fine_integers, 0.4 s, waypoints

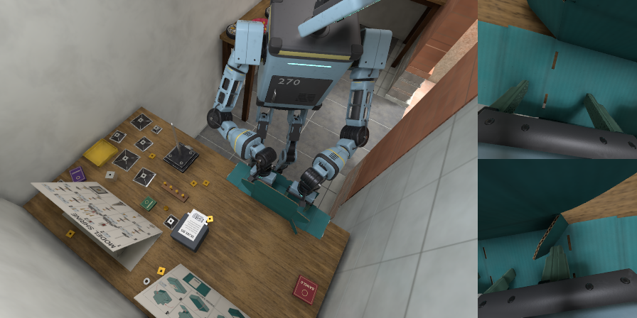R 475 -132 30, 32 2 -95, -46 -87 -17, 0. L 527 34 16, 18 -10 -98, -50 -86 0, 98. Base. Camera 945 -275 1116, -50 2 -86, -5 100 6
47481,-13167,2968,-29101,7552,-4709,0,52718,3375,1628,29659,-7978,3056,9845,0,0,0

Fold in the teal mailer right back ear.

49998,-12560,3012,-29330,7650,-4723,45,52534,3476,30,29550,-8033,2863,9839,5,-7,-1
